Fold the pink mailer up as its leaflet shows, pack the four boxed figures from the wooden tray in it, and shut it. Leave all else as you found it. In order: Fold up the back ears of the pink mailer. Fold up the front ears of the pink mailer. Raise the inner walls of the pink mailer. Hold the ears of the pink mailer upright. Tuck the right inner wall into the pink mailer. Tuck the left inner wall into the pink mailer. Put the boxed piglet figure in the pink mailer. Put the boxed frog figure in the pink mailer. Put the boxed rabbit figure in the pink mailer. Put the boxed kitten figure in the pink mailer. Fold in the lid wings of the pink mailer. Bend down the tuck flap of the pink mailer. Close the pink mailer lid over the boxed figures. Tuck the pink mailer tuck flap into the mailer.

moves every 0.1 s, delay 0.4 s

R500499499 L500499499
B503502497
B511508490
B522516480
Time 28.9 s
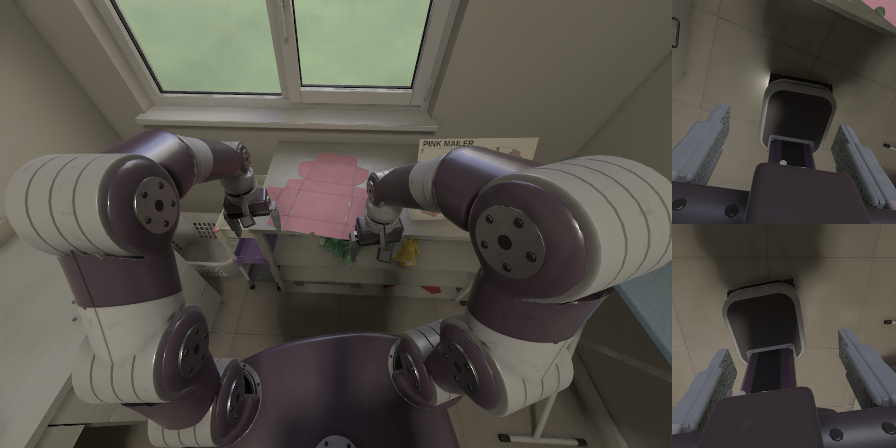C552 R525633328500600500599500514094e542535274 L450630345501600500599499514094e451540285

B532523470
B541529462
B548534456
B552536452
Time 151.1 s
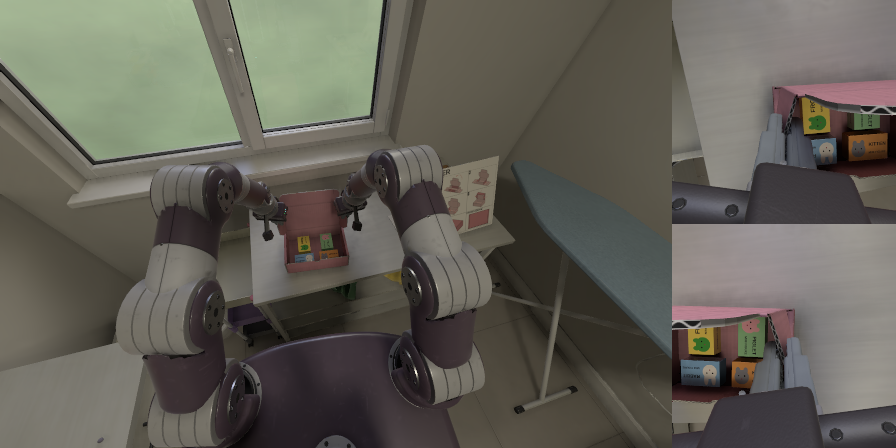C552 R508667390486592537597505524007e529563321 L454665381503592539600495505006e452563310

R495499500499512506500 L506499501501488495500
R502499499500494498500 L500499498499506503500
R508499497501478491532 L494499495498522509533
R511498497502470487500 L490498494498530512500
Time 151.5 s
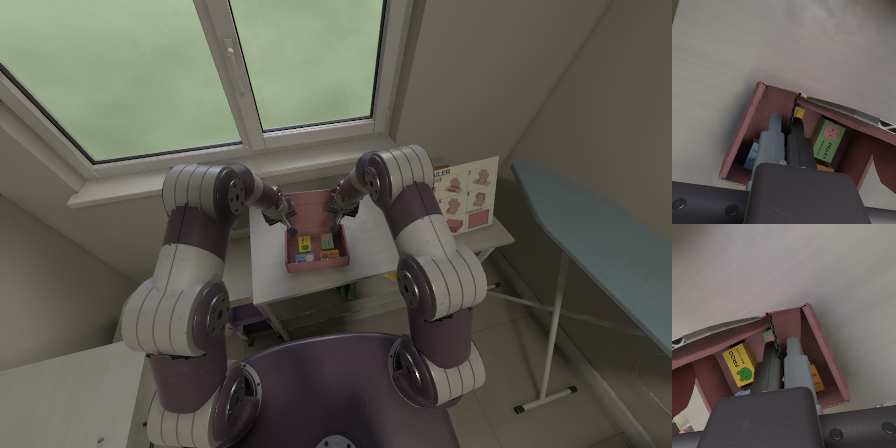C552 R504667390487591541597521484007e526563320 L458665383501591542588479542007e455563310

R512497498502470488540 L488497494499530511540
R509494497501478492530 L491494494499522508530
R506489495501488496500 L495489494499512504500
R506479491 L497479491500505502500
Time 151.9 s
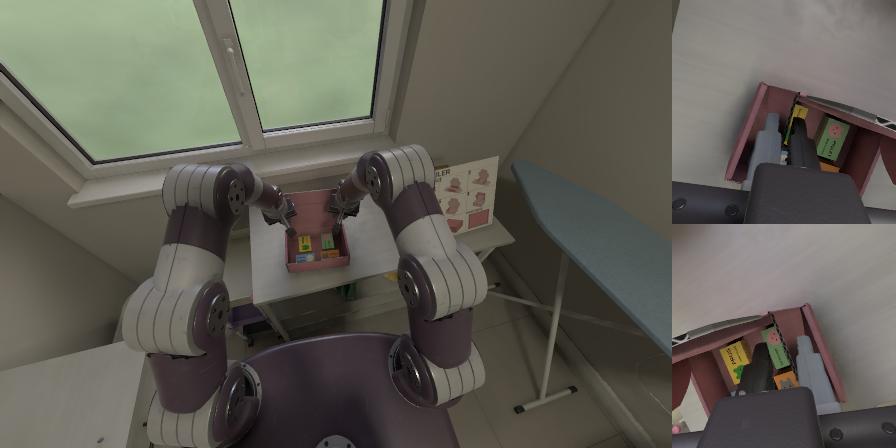C552 R505667389487591539599515498038e527563320 L457665382501591541594486530027e455563310

R506476485498499500460 L500468489500501501472
R509495471490503504460 L508456495498498500500
R512524459482506508460 L517447506497497500460
R508550464480504510470 L523448520497498501466
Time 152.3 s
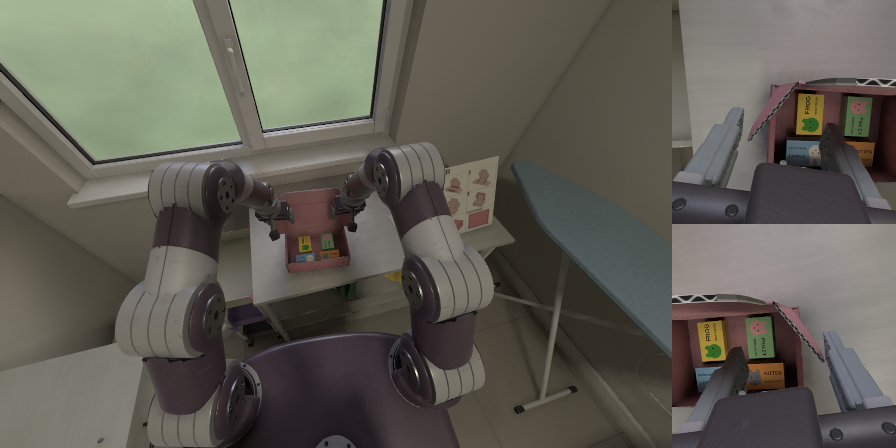C552 R509663387486592537597504525069e530559317 L453660379503592539600496503071e452559306

R501562476483500510500 L525455529498500503471
R498558489488499508500 L521473533499501503500
R498546495492499505500 L514488530500501503500
R498524498496499502500 L507497517
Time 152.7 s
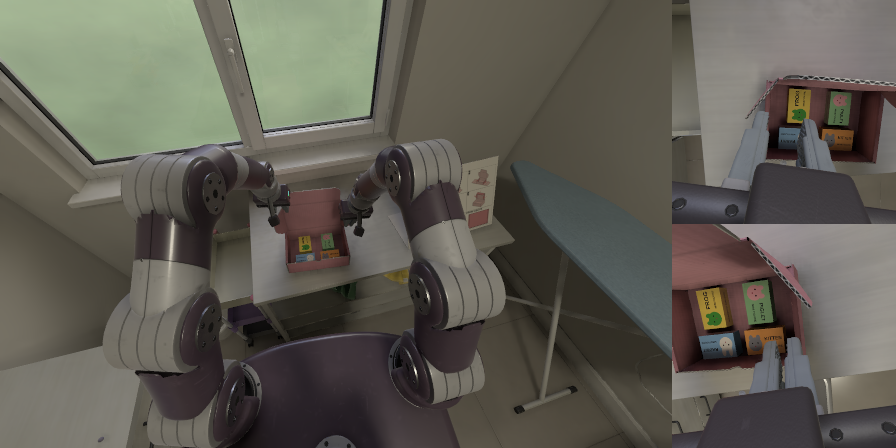C552 R513666376481596523597515519000e533558317 L458643380502593538600496505014e453553302

R499508498 L503498505
hold
hold
hold
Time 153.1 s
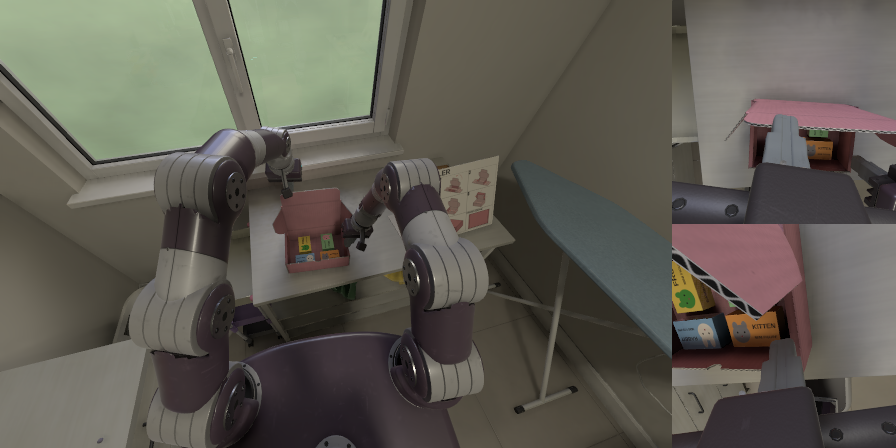C552 R512689371471596506595527517000e534574327 L465634392498593536600500504000e458556306

L499500500
hold
L499499500
hold
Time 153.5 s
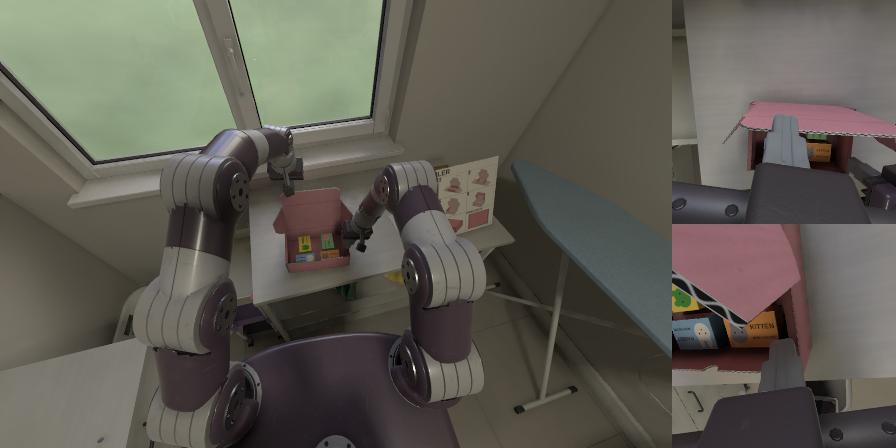C552 R512689371471596506595527517000e535576329 L466633393498593536600500504000e459557308

hold
hold
R503506500 L502499496499499500500
R506512500500499500500 L504500493
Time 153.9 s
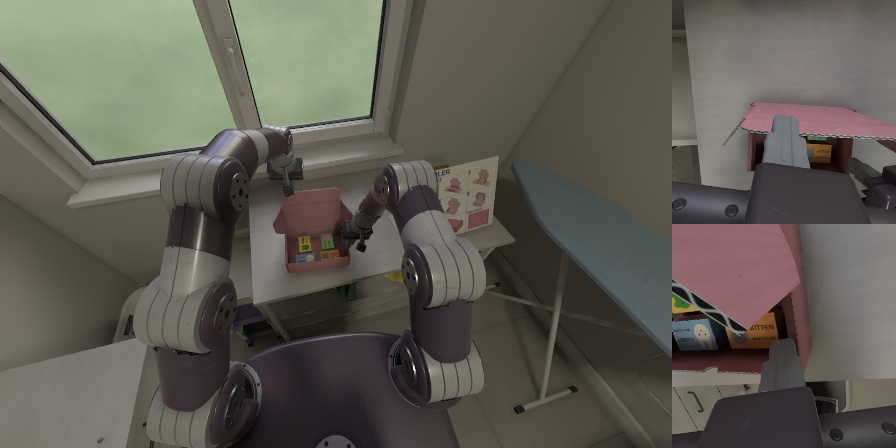C552 R512689371471596506595527517000e535576328 L465633393498593536600500504000e458557308

R505514499 L504507494500499499500
R502511499 L502514496
R500507499 L501513494
R500507499500500500500 L501510492
L501506495
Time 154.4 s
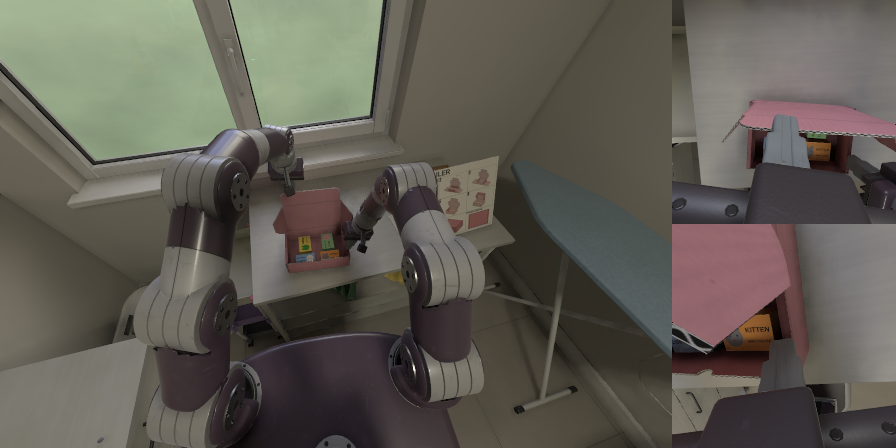C552 R513692371471596506595527517000e535578329 L466633392498594535600500505000e459557307

L500504498
L501503496
L502505491
L502506487
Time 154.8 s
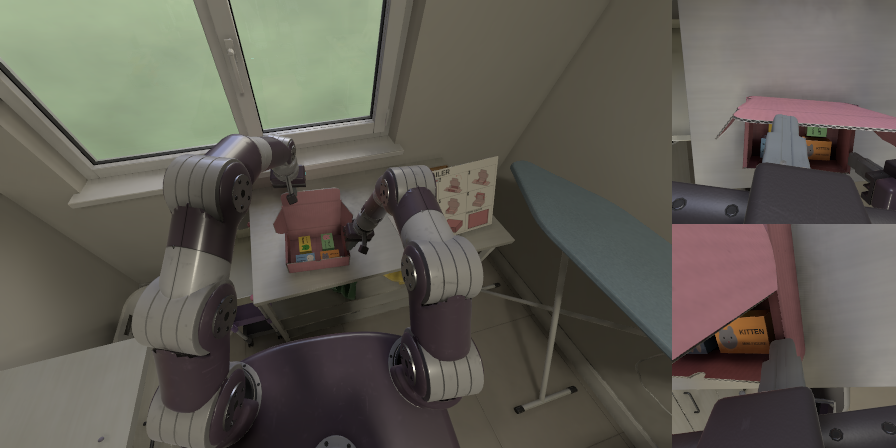C552 R514693372470595505594528518000e536580331 L467639390499593536600499505000e459557308

L503509485
L503514483
L503520483
L503528485
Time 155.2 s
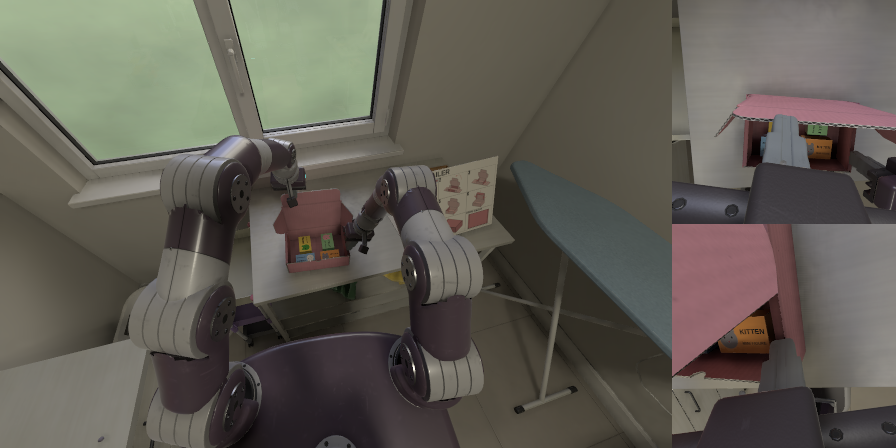C552 R514693372470595505594528518000e536580331 L467639389498593537600500506000e459557307

L502537490
L501538496
L501534499
L499528503
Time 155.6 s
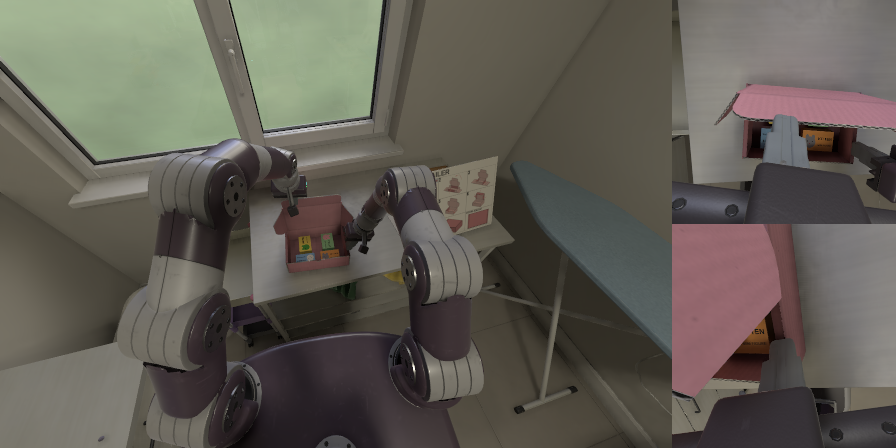C552 R514693373470595506594528518000e536580332 L468641383498592538600500506000e460554304

L498524509
L496524517
L496522521
L498505508
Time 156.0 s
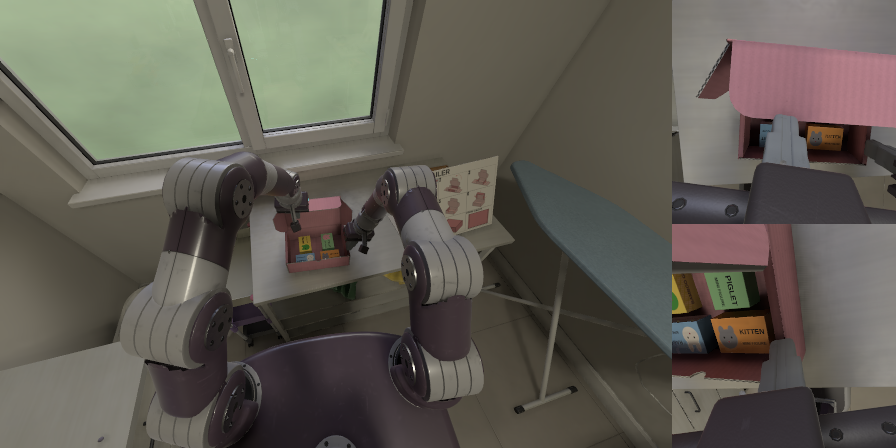C552 R514693372470595505594528518000e536580331 L469655379498593536600500506000e461558306

R500505499 L501483492
R501493499502500499500 L502463489
R505479502504501500500 L500456497
R522466512508503501500 L490460513500498498500
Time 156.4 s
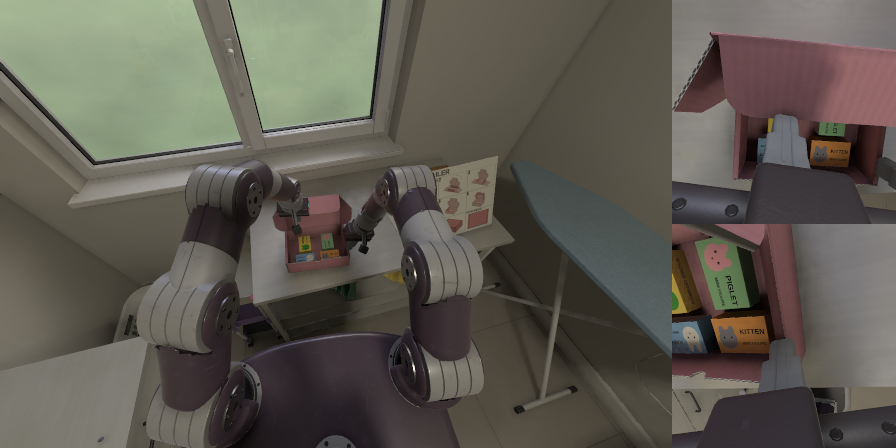C552 R513693372470595505594528518000e536580331 L468664385498594535600500506000e461566313

R537462522511504503500 L478470524500496496500
R532460533512505504500 L461489522502495491500
R517458541511505504500 L449506515504495486500
R501462545510506504500 L450523504505495483500
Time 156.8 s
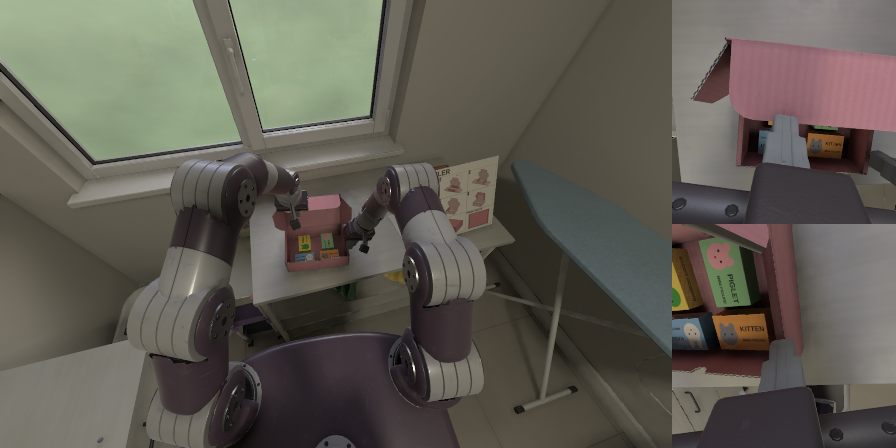C552 R515688373470595509594528518000e539574327 L468651383499593536600499506000e459558306

R491470546510506505500 L461532497506495483500
R477482536509504506500 L483535493507496485500
R467491523507502507500 L501531493507498488500
R475497510 L506519495505499493500
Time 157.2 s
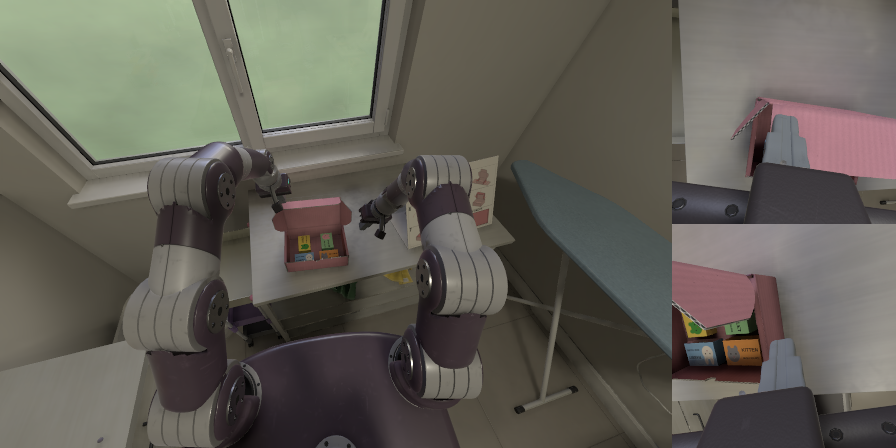C552 R526671387466590526594531516000e545568324 L451649392510592539598484512000e446562310

R489499502502500502500 L504506497
hold
hold
hold
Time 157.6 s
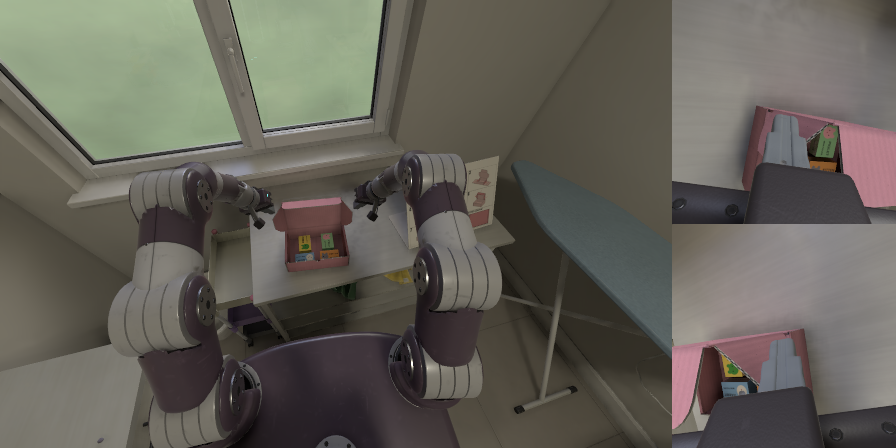C552 R517665401461584537592537514000e542571326 L445662389526584547592464514000e440569311

hold
R500500499
L501499498
hold
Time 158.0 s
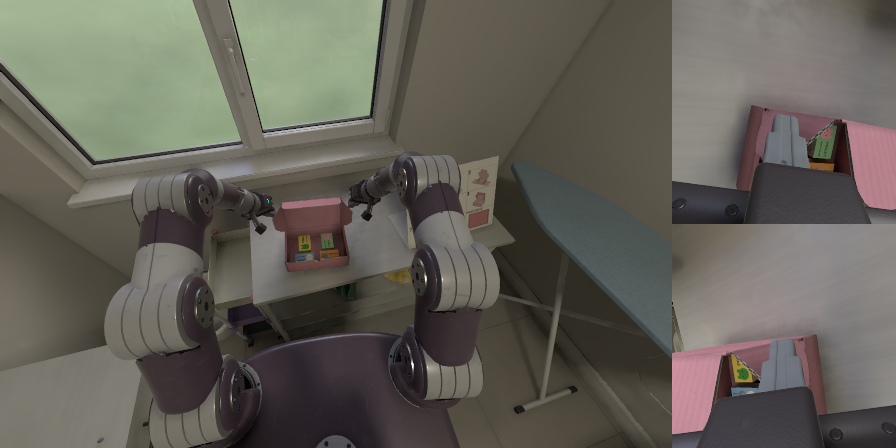C552 R515665401460583538592537515000e542571326 L446663389527583548592463514000e440569311

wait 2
L498499506500502500500
R499499499 L497499511500504500500
R491499500500502500500 L505500509
R482499500500504500500 L515499505
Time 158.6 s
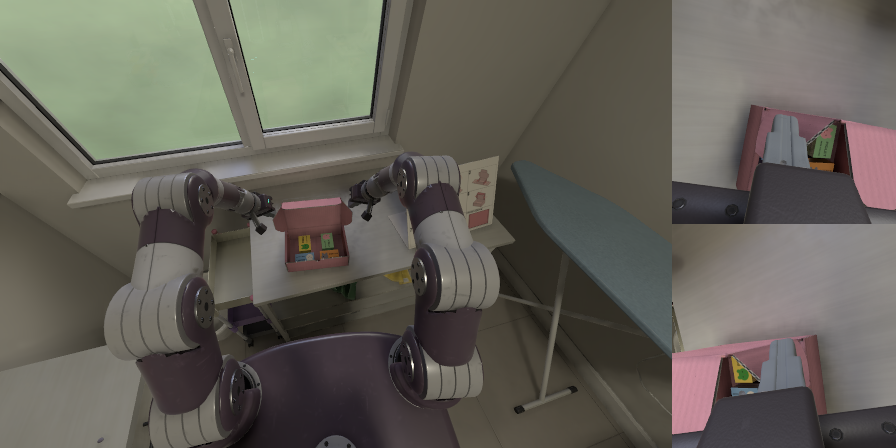C552 R515665401460583538592537515000e542571326 L446663389527584548592463514000e440569311

R480499498 L519498502
R483499496 L516499500
R489500497 L511499500
hold
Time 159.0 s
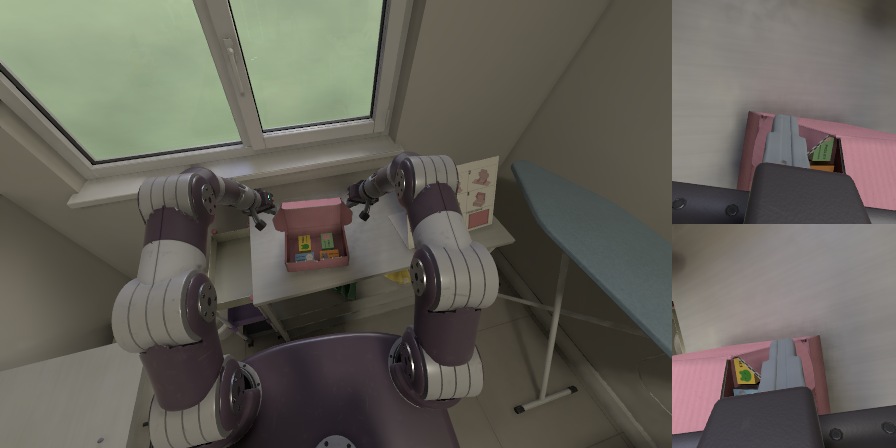C552 R512665401461584539592537512000e539571325 L448663393528584547592463511000e441571313

hold
hold
R497501492 L506500493
R498502485498499502500 L506501486499501498500
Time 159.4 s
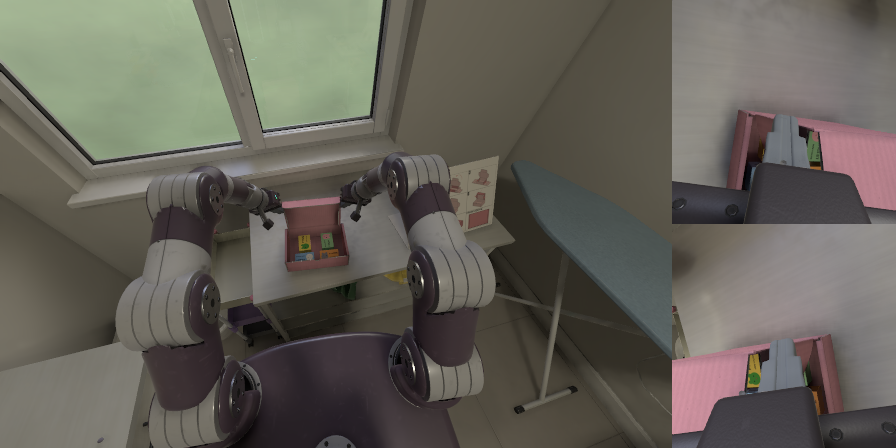C552 R508665401462584540593536511000e537570325 L451663393527584547592464512000e443570314

R499505474496499502500 L507504476497501498500
R499509466495499501500 L509508468495501497500
R499515463494499501500 L509513464494501497500
R499519463494498501500 L509518465494501497500
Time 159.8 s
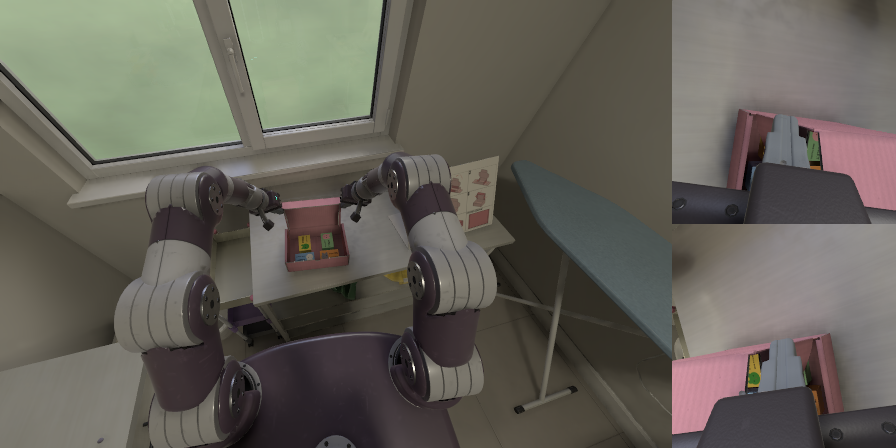C552 R509665400463584540593536511000e537570324 L452663392527584547592464512000e443570313

R499525465493498502500 L509524467494502497500
R498530468493498502500 L509528469494502497500
R498534471493499501500 L509533472494501497500
R497536475493499501500 L508534477494501497500
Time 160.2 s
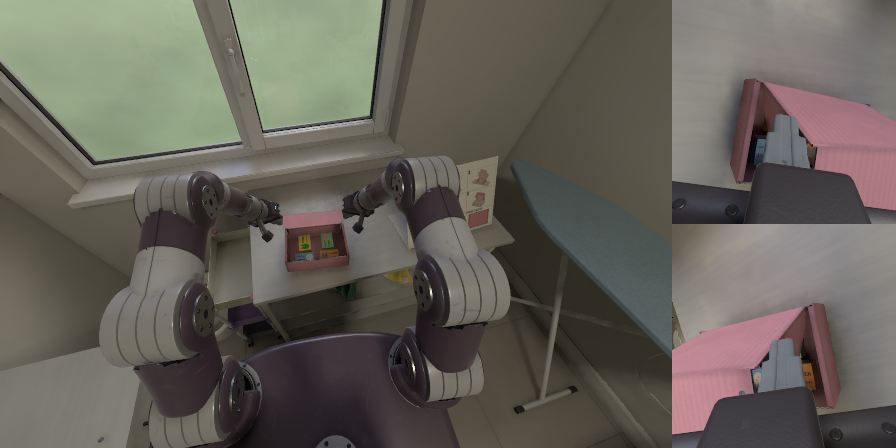C552 R510669387462586535592537508000e538567320 L453667379528586542592463514000e443567309

R496536481493498501500 L507535481494501497500
R498532486494498502500 L505531486495501497500
R506520492 L496520490
R516506496498499500510 L486502493499503500516
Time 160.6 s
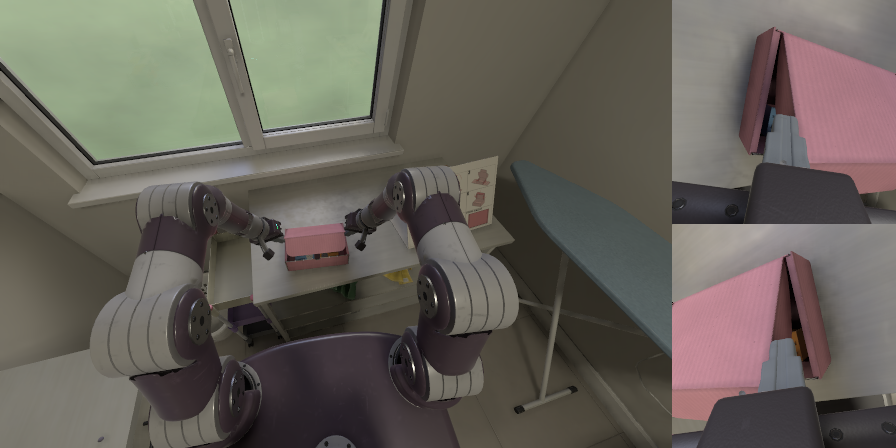C552 R512679376462588529592538506000e539571319 L454677369530588537591462517000e443570308

R527485497499498496500 L483467496500512506500
R533471495499498491521 L486438497501522512530
R538466493498497488500 L492435498502528516500
R540469491497497487521 L498448499502530517521
